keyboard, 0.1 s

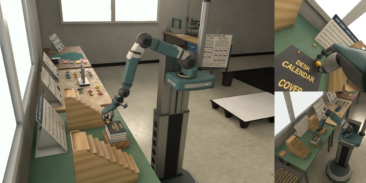R -179 789 1345, 0 100 0, -97 0 -25, 4, tips 5 33 125, 26 58 126, 7 45 70. Base. Camera 1750, 1 38 92, 100 -2 0

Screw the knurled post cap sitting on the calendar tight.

> x4 thumb 1 0 -1
